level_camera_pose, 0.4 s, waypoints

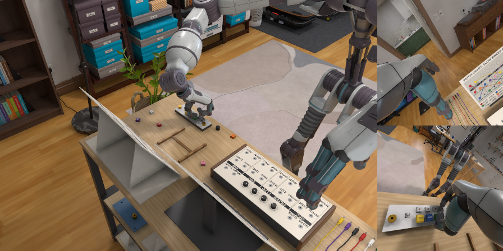R 40 899 1083, 0 100 0, 98 0 20, 6, tips 25 39 133, 26 77 136, 9 54 92. L 263 453 369, 0 100 0, 86 0 52, 119, tips 22 14 152, 30 -130 154, 6 -130 154. Base. Camera 936, -1 66 75, 100 1 0
R510725521500600500598500520006t500500500i500500500m500500500 L566613342500600500586500552119t500500500i500500500m500500500 B500500500

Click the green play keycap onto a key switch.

R509724521500600500598500520010t500496502m500500499
